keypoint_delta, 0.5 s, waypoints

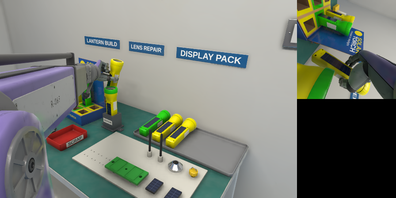R -158 268 939, 74 33 58, -57 -14 81, 35, tips 15 22 122, 24 72 123, 6 72 123, -8 28 64, -17 31 57. Base. Camera 490, 1 37 93, 100 -2 0

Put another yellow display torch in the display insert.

R414554487480450553483463519t503530489i498484496m499486495r500500498l501500501 B500500500
